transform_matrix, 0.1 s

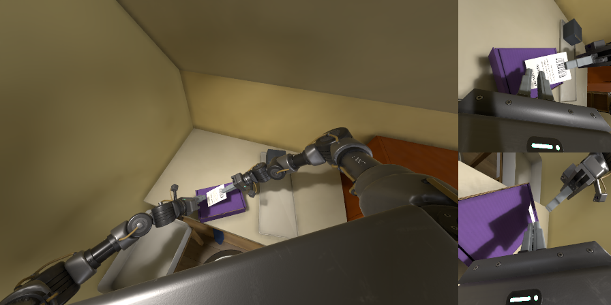R 448 -73 160, -1 87 -50, 1 50 87, 0. L 445 44 152, 43 -66 -62, -43 -75 50, 13. Base. Camera 127 -15 875, 61 -15 -78, -24 -97 0
right matrix: -1.000 0.012 -0.007 0.448 0.000 0.495 0.869 -0.073 0.014 0.869 -0.495 0.160; gripper: 0.000
left matrix: 0.797 -0.428 0.427 0.445 -0.051 -0.752 -0.657 0.044 0.602 0.502 -0.621 0.152; gripper: 0.013
base: 0.000 0.000 0.000

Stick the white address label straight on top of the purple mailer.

right matrix: -1.000 0.008 -0.017 0.446 -0.011 0.501 0.865 -0.083 0.015 0.865 -0.501 0.131
left matrix: 0.798 -0.432 0.419 0.443 -0.058 -0.748 -0.661 0.042 0.599 0.503 -0.622 0.153
